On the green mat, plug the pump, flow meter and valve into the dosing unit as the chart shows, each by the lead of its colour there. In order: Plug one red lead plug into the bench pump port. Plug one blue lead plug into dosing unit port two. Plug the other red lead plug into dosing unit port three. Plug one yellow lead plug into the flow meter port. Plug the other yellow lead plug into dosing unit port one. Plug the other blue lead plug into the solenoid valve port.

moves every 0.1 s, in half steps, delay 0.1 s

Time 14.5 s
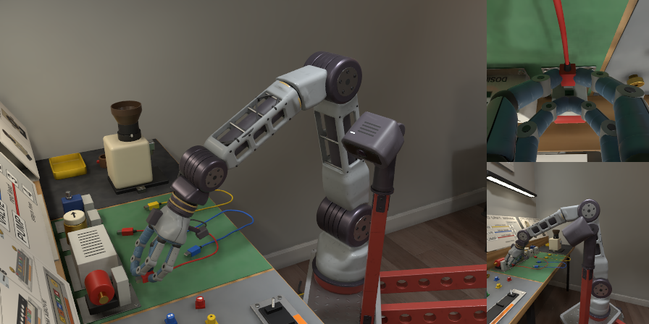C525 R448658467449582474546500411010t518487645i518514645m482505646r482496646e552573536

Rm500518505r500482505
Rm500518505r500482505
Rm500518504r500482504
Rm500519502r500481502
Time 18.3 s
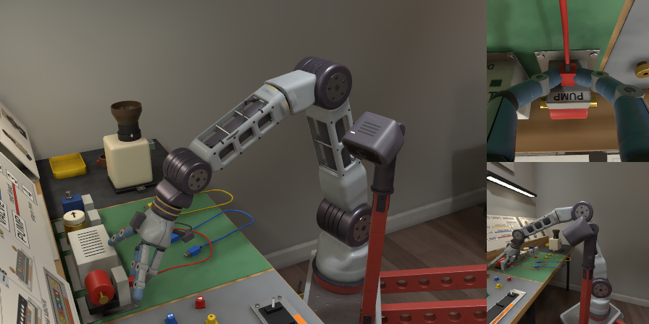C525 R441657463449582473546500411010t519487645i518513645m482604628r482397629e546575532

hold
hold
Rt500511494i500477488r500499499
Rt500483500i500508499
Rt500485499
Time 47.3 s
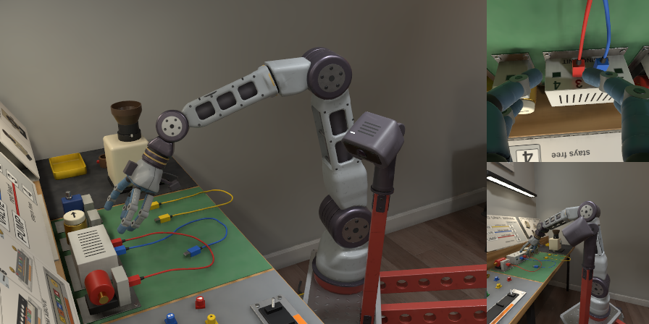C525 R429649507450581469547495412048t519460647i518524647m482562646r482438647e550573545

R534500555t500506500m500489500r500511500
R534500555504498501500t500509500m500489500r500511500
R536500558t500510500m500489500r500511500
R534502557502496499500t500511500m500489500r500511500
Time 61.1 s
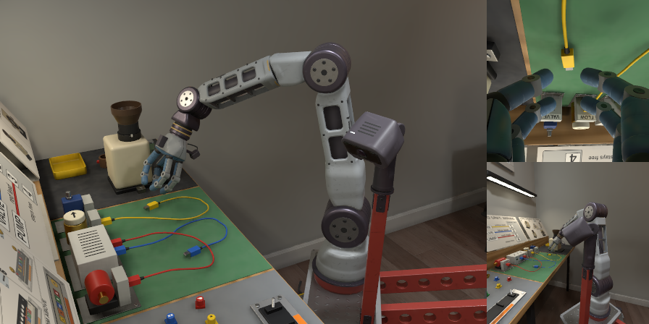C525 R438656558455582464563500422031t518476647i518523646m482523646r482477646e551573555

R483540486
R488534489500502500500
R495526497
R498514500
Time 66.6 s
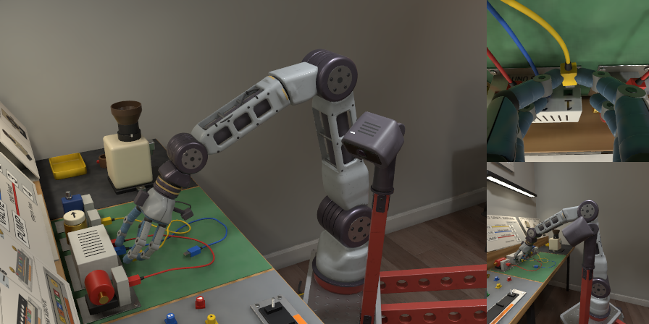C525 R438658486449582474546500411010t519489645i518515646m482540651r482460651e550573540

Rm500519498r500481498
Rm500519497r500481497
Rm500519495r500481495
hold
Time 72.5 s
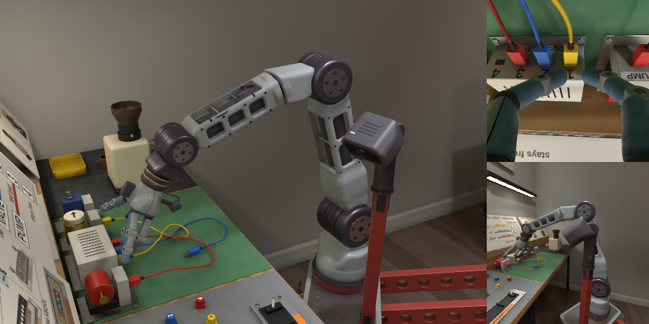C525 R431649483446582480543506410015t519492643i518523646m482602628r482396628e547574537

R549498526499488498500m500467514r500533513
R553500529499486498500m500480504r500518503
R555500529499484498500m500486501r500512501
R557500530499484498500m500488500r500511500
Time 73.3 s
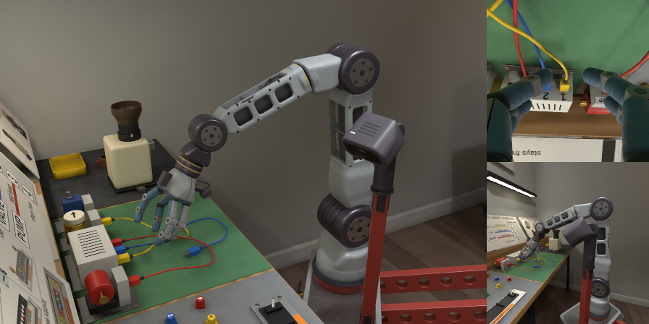C525 R452649494452582469559504419032t518476647i518524646m482550646r482449647e566571548

R555502529499484496500m500489500r500512500
R555506529499484496500m500489500r500512500
R555514529499486498500m500488500r500511500
R551518528499488498500m500488500r500511500
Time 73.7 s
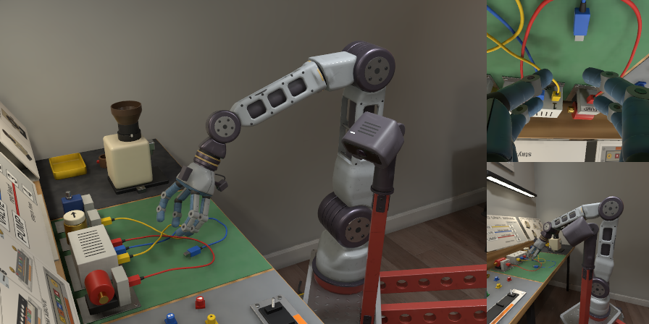C525 R465650500458583462568501427032t518476647i518524646m482535647r482465647e579571552

R544520523500490498500t500502499i500497499m500497499r500503499
R533518516500492498500t500509497i500486496m500489497r500511497
R518512510500494498500t500499500i500500501m500498500r500502500
Rm500497501r500503501
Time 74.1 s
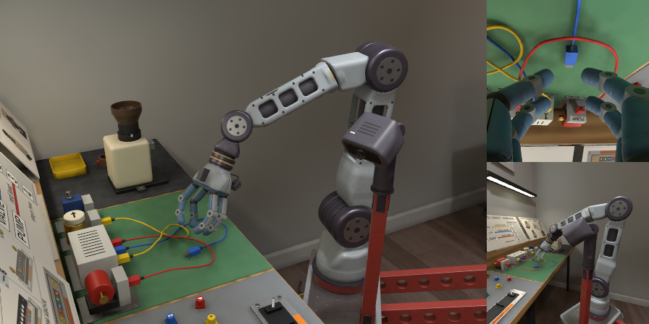C525 R473654505461583459573500431020t518481645i518517644m482524645r482475645e584571553

hold
hold
R494512490500508500500
R488526481500516500500i500501500
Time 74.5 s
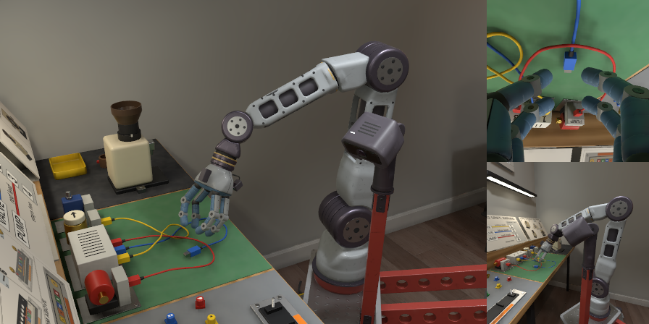C525 R473654505462583459573500432031t518476646i518523647m482524646r482476646e583571553

R483538476500520500500
R483542476500520500500
R487536485
R494528492
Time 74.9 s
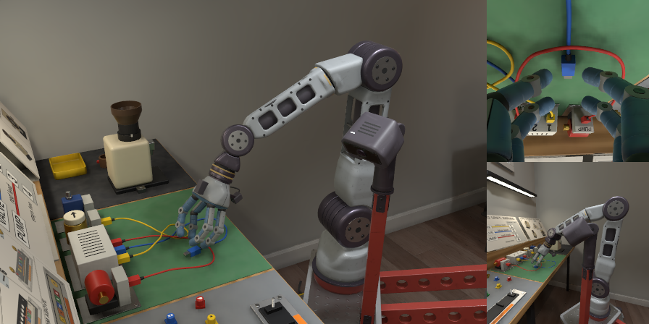C525 R470662500457583465563500423032t518476646i518524647m482524646r482476646e577571552

hold
R500506500
hold
hold
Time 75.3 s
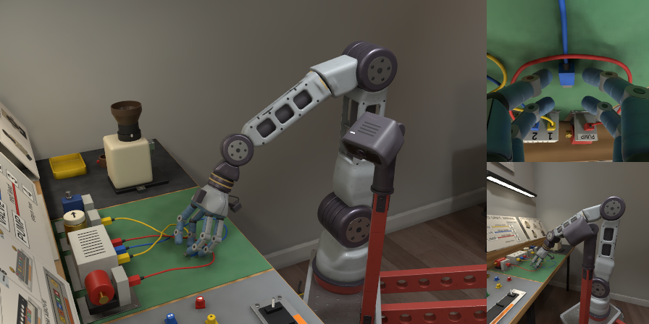C525 R469665500457583465563500422032t518476646i518524647m482524646r482476646e576571551

Rt500501500i500498500m500499500r500501500
Rt500505500i500494500m500495500r500505500
hold
Rt500505500i500494500m500495500r500505500
Rt500505500i500494500m500495500r500505500
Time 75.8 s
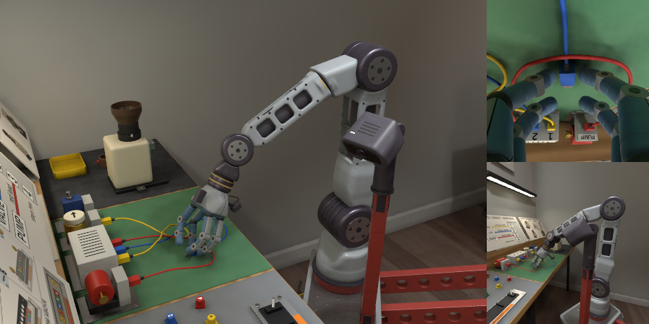C525 R469665500457583465563500422023t518480646i518519647m482520646r482480646e576571551

Rt500505500i500494500m500495500r500505500
Rt500505500i500494500m500495500r500505500
Rt501500500i500499499m500495500r500505500
Rt500499500m500495500r500505500
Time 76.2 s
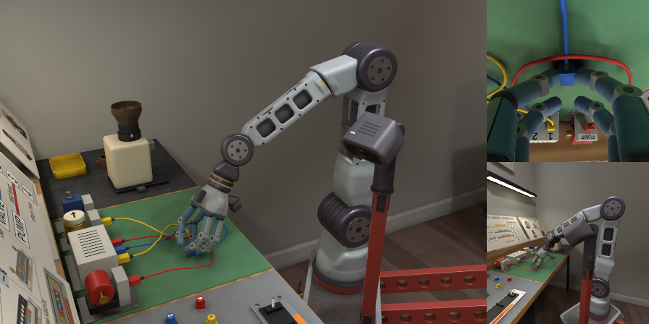C525 R469665500457583465563500422015t518484647i518515648m482513647r482486647e576571551

Rm500495500r500505500
Rm500495500r500505500
Rm500495500r500505500
Rm500495500r500505500
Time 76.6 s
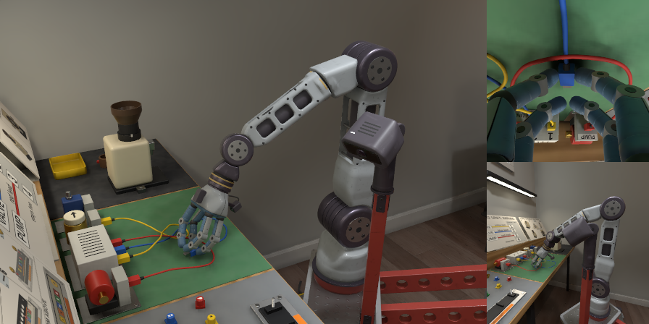C525 R469665500457583465563500422016t518483647i518515647m482508647r482492647e576571551

Rt500507497i500491497m500492496r500508496
Rt500519492i500475488m500477486r500523486
Rt500529485i500462476m500464473r500536473
R497500497t500530482i500459471m500462469r500538469
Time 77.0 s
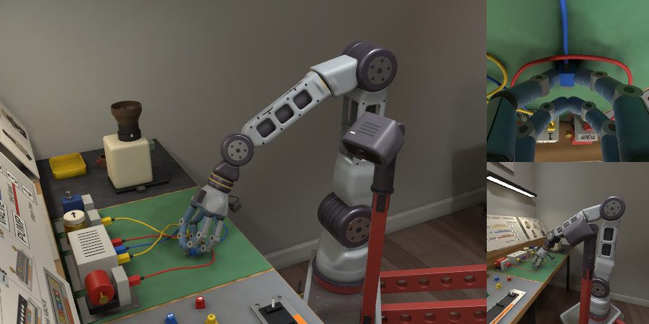C525 R469665500457583465563500422011t518486646i518513646m482505645r482495645e576571551

R484496490t500530482i500458471m500462470r500538470
R471492483r500538471
R468476480500502500500t500529483
R469456484500504500500
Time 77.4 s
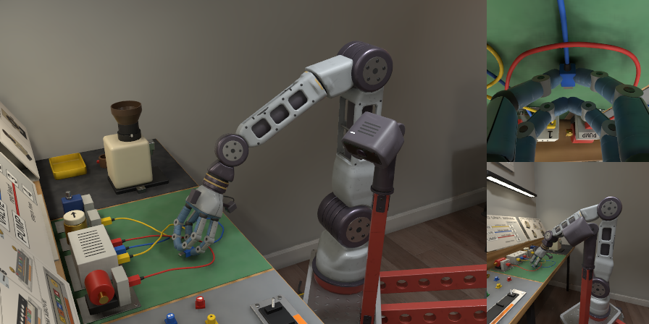C525 R465663497457583465563500422010t518487646i518513646m482504645r482495645e573570550

R470440503500504500500
R466438523500506502500
R454456549500508502500
R438482564500508500500
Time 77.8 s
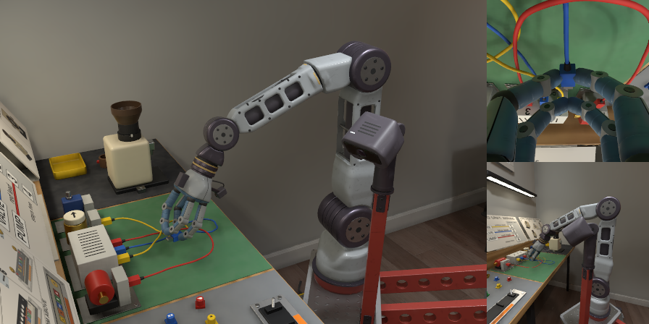C525 R457651501455583467559500420010t518487646i518513646m482504645r482495645e571570550

R429498574500508500500
R429502574500508500500
R429500576500508500500
R429500574500508500500
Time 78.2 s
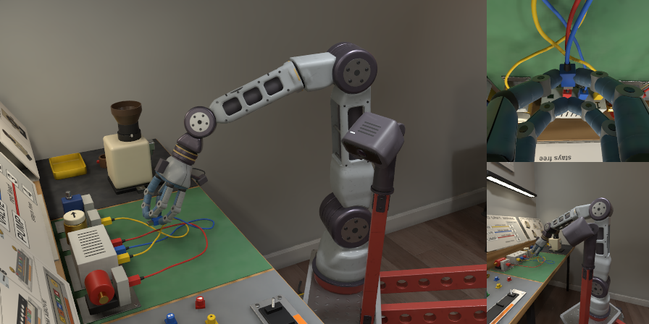C525 R443651516454583469555499417010t518487646i518513646m482504645r482495645e561571548

R429500574501508502500
R431502574501508502500
R431500576500508500500
R429500576500508500500
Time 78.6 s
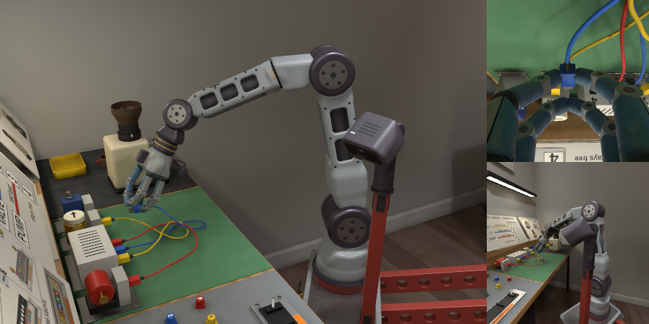C525 R428651531452583471551500414010t518487646i518513646m482504645r482495645e549573550

R429500574502508500500
R430502570502506500500
R434512554500506500500
R441526533
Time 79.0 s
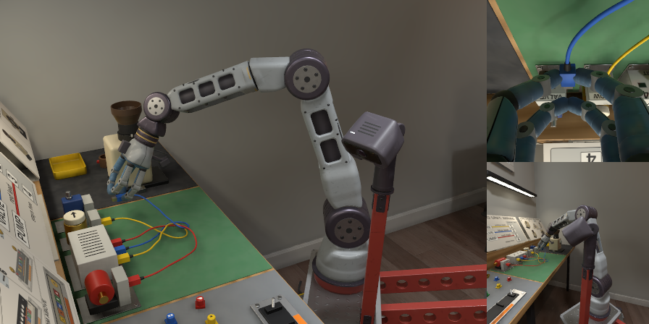C525 R414652545451583474547499412010t518487646i518513646m482504645r482495645e536576553

R457530508
R470528495501502502500
R485518492
hold
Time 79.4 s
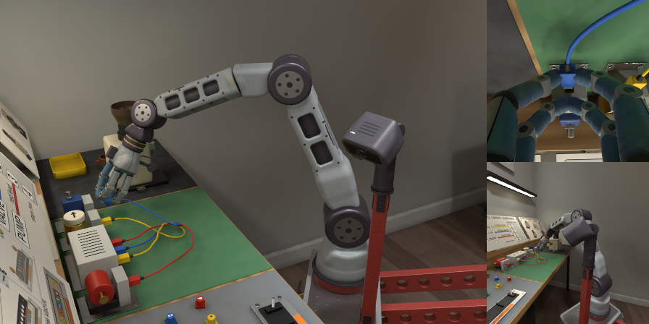C525 R407657546450583475546500411010t518487646i518513646m482504645r482495645e530579554

hold
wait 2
Rt501528484i500457470m500479488r500521488
Rm500509501r500491501
Rm500516505r500484505
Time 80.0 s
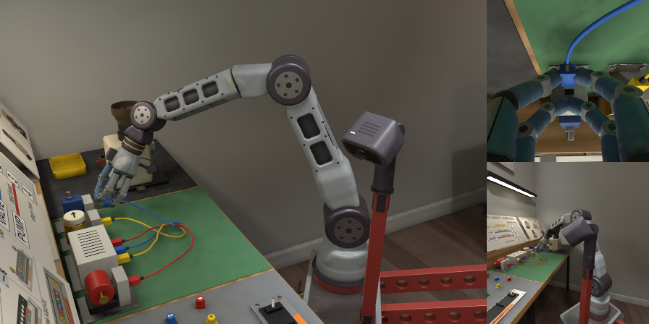C525 R407658546450583475545500411010t519487646i518513646m482505645r482495645e529579553

Rm500518505r500482505
Rm500518504r500482504
Rm500519503r500481503
Rt499528484m500519502r500481502
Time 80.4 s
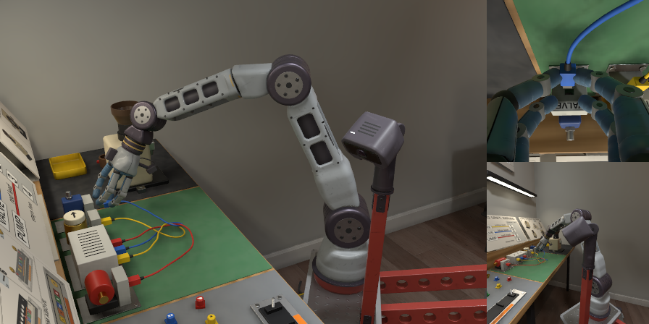C525 R407658546450583475545500411010t519487646i518513646m482525650r482475650e529579553

Rm500519501r500481501
Rm500519499r500481499
Rm500519498r500481498
Rm500519497r500481497
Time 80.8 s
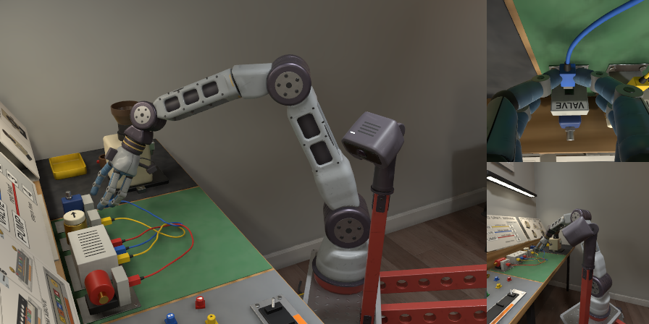C525 R407658546450583475545500411010t518487646i518513646m482546652r482454652e529579553

Rm500519496r500481496
Rm500510496r500491496
Rm500515495r500485495
Rm500518492r500482492
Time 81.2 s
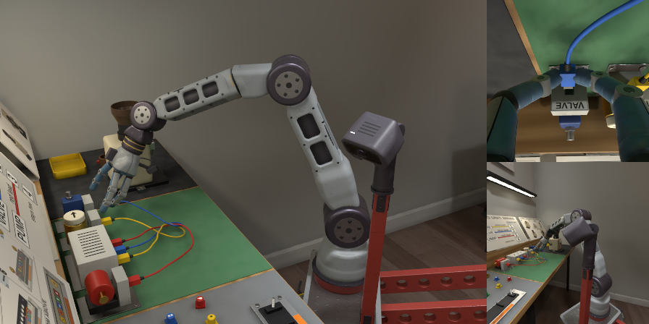C525 R407658546450583475545500411010t518487646i518513646m482568647r482432647e529579553

Rm500518492r500482492
Rm500517490r500483490
Rm500514492r500486492
Rm500510494r500490494
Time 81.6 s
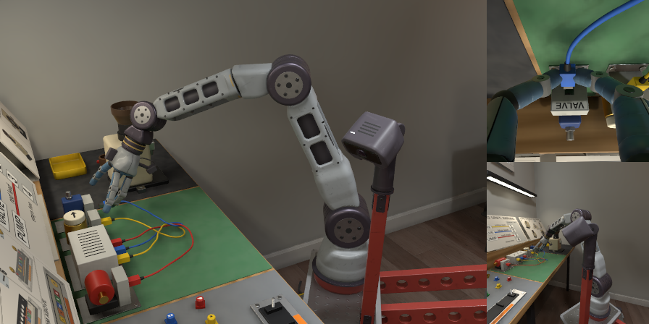C525 R407658546450583475545500411010t518487646i518513646m482587639r482413639e529579553

Rm500507495r500493495
Rm500506496r500493495
Rm500505496
hold
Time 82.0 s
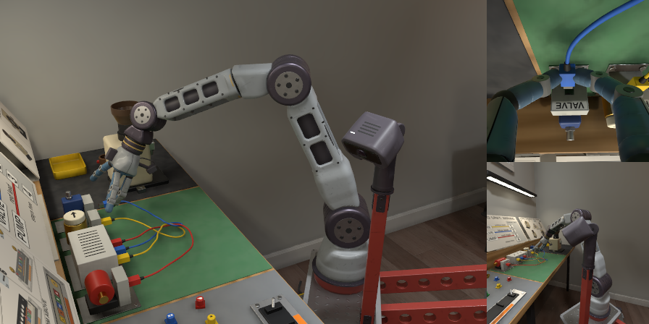C525 R407658546450583475545500411010t518487646i518513646m482600631r482399630e529579553

hold
R493500494
R486498491502498499500
R482500488
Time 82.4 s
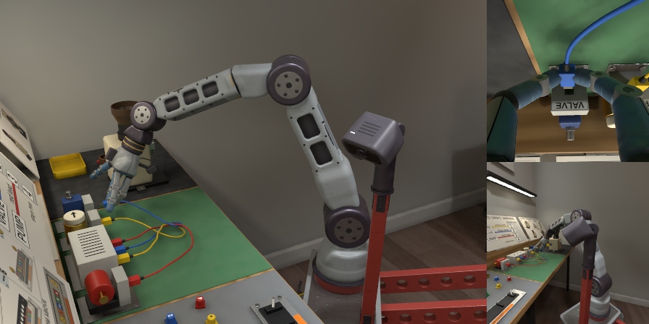C525 R406658545450583475546500411010t518487646i518513646m482601629r482398629e528580553

R483500492
R485502492
R485500494
R485502492
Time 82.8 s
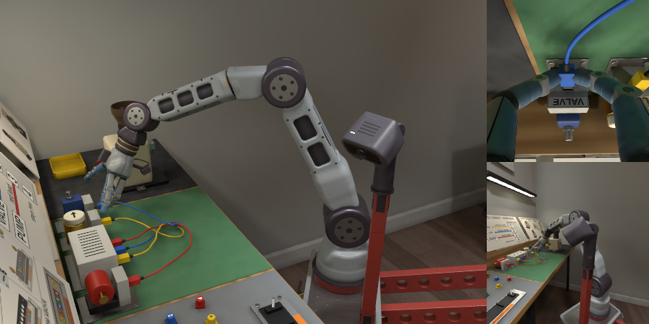C525 R403658543451584475546501411010t518486646i518512646m482602629r482398629e525581553

R483504492
R481504492
R480504489
hold
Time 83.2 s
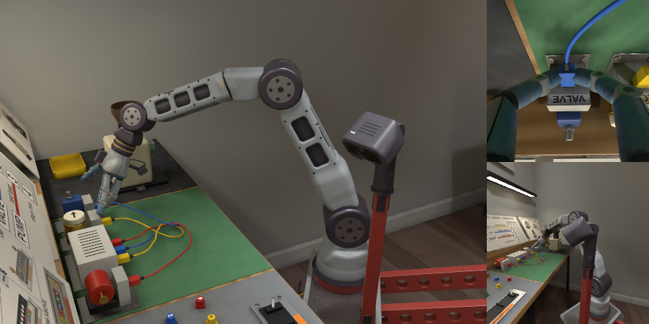C525 R401658542451584475546501411010t518487646i518513645m482602629r482398629e524582553

hold
hold
R496502499
R503500503
R503500503
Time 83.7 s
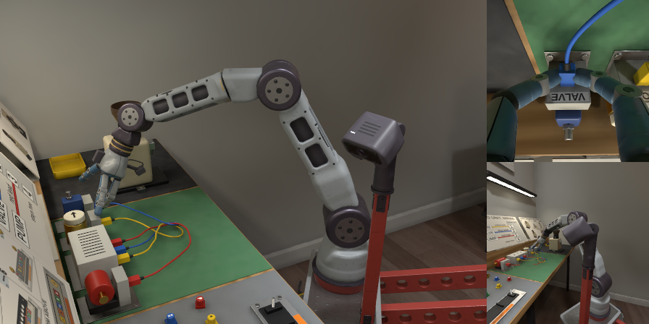C525 R401657542452584476546501411010t519487646i518513645m482602629r482398629e523582552

R502500500500500502500
hold
hold
Rt500511494i500475487m500502499r500499499
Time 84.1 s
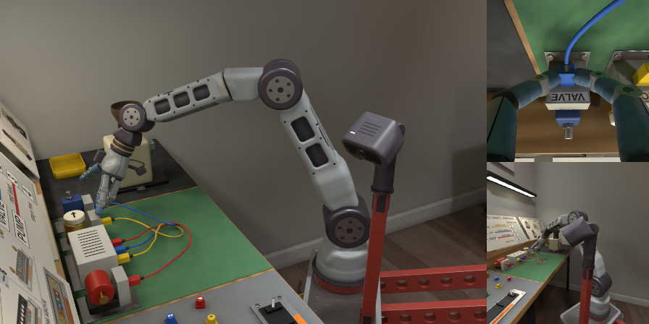C525 R401657542450583475546501411010t518486646i518512645m482602629r482398629e524582552

Rt500483499i500508499
Rt500485498
Rt500484498i500508498
Rt500497501i500511500
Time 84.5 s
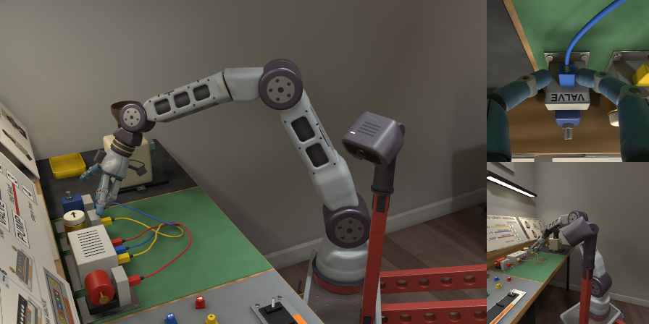C525 R401657542451583475546501411032t518471644i518518644m482604628r482397628e524581552

R500500500t500505502i500505502
Rt500508502
Rt500506500i500499502
Rt500504499
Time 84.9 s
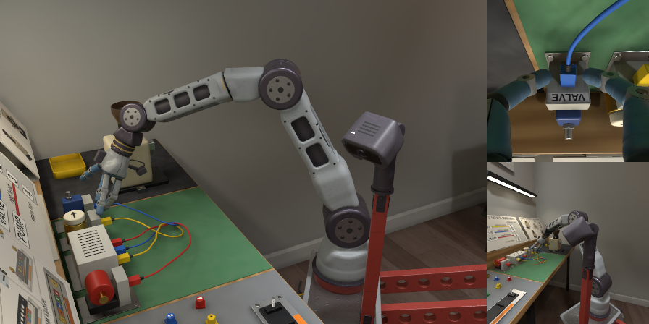C525 R401657542451583475546501411031t518477646i518524646m482604628r482397628e524581552

Rt500503499
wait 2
R503476503t500467501i500506500m500467518r500533518
R510454500t500470501m500463518r500536518
R533438491t500481500m500467513r500533513
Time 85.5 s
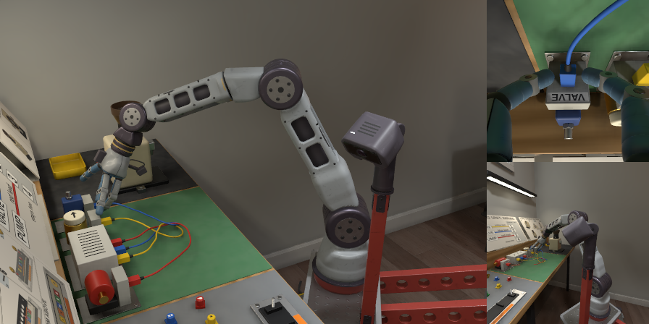C525 R401656542451583475546501411037t518471647i518524647m482597634r482403634e524581553

R554442478m500481503r500519503
R574448466m500487501r500513501
R581464459t500502500m500489500r500512500
R586468456t500504500m500489500r500511500
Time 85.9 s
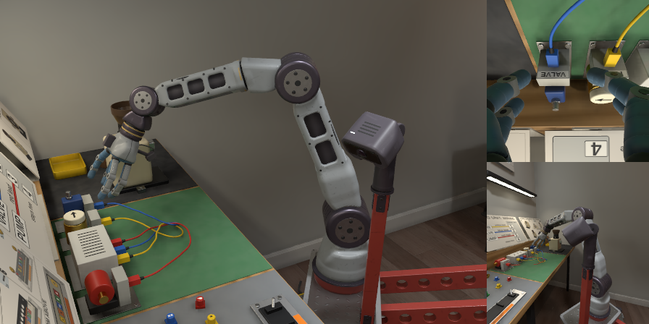C525 R411644539450583475546501411061t518452647i518529647m482561646r482439646e536576551

R581470459t500506500m500489500r500511500
R567476466t500507500m500489500r500511500
R547486476t500507500m500489500r500512500
R526492487t500508500m500488500r500512500
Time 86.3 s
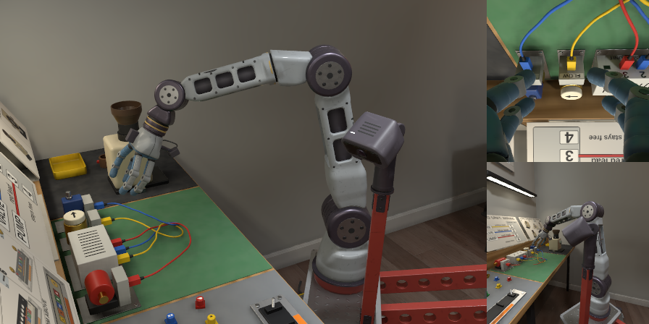C525 R428638530450583476546502411054t518459647i518529647m482546646r482455646e554572549

Rt500509500m500488500r500512500
Rt500505500m500489500r500511500
Rt500505500m500495500r500505500
Rm500496500r500504500
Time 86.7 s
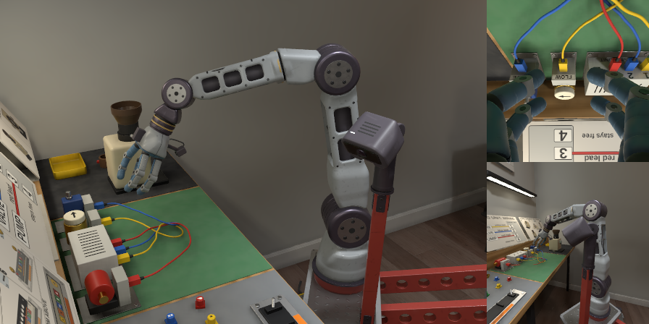C525 R430637529450583475546501411045t518468647i518529647m482532646r482468646e555572549

Rt500506499i500492499m500493499r500507499
Rt500512497i500484496m500484497r500515497
Rt500516495i500479493m500478494r500521494
Rt500511496m500482494r500518494
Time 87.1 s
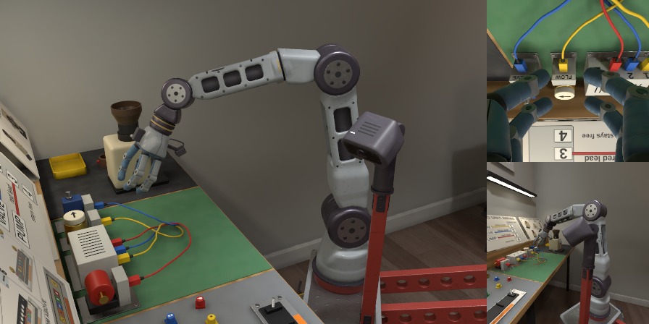C525 R430637529450583475546501411024t518479645i518518644m482521645r482479645e555572549

Rt500505498i500493497m500490496r500510496
Ri500499500m500497499r500503499
Rm500500501r500500501
hold
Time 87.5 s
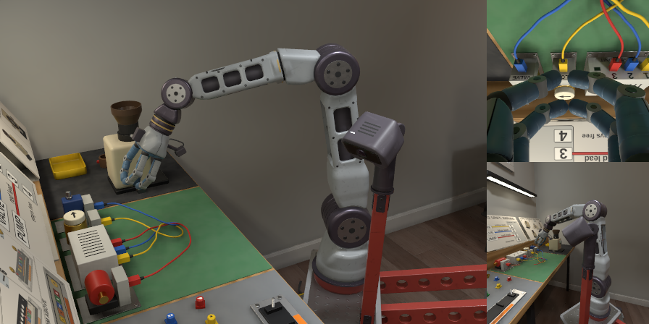C525 R430637529450583475546501411006t518486642i518508640m482508640r482492640e555572549

hold
hold
hold
hold
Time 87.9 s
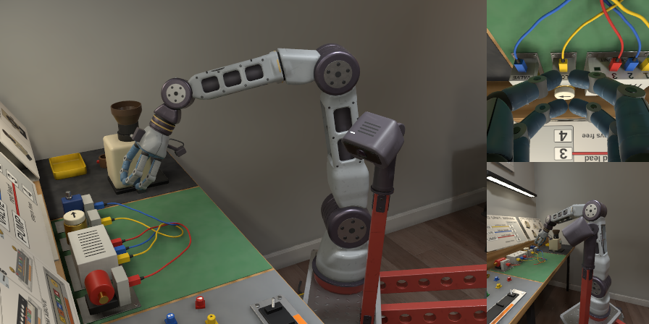C525 R430637529450583475546501411006t518486642i518508641m482508641r482492641e555572549

hold
hold
hold
hold
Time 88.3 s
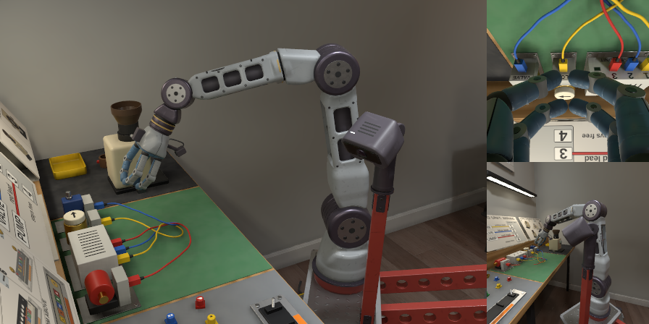C525 R430637529450583475546501411006t518486642i518508641m482508641r482492641e555572549

done
